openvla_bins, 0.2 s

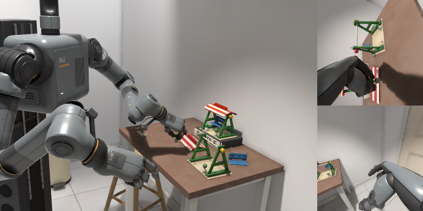R -55 175 747, 17 57 81, 95 13 -29, 50, tips 17 1 124, 28 92 125, 6 44 75, -13 40 67. L 79 134 1317, 15 57 81, -95 -15 28, 10, tips 16 -31 124, 24 -58 125, 6 -57 124, -13 -42 59. Base. Camera 579, 5 -96 -29

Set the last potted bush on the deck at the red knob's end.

128 128 128 128 128 128 133 128 128 128 128 128 128 128 128 128 128 128 128 136 130 91 127 133 131 0 128 128 128 128 128 128 128 128 128 128 128 128 128 128 128
